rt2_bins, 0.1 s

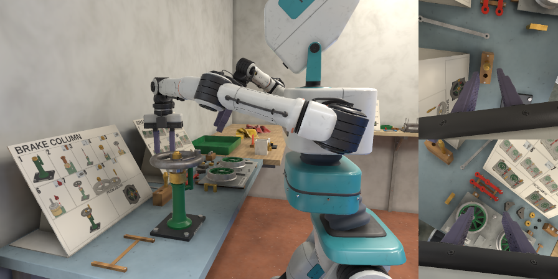R 389 -271 1059, 42 -4 -91, 30 -94 18, 60. L 548 -50 964, -1 1 -100, -99 -13 1, 37. Camera 226 902 1219, 17 -97 -18, -99 -17 -1

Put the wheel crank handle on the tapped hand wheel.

0 128 128 128 128 128 128 135 128 128 127 128 128 129 180
